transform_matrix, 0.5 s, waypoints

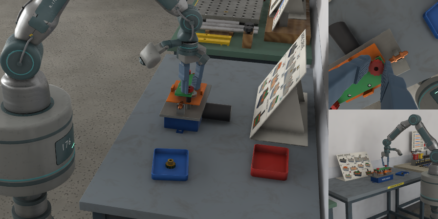R 526 190 148, -1 0 -100, -70 -71 1, 26. Base. Camera 867 -1450 941, -22 86 -46, 97 25 2
matrix: 0.713 -0.701 -0.009 0.526 -0.701 -0.713 -0.001 0.190 -0.005 0.007 -1.000 0.148; gripper: 0.026
base: 0.000 0.000 0.000

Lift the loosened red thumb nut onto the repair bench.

matrix: 0.994 0.107 -0.004 0.537 0.107 -0.994 -0.006 0.188 -0.005 0.005 -1.000 0.152; gripper: 0.000
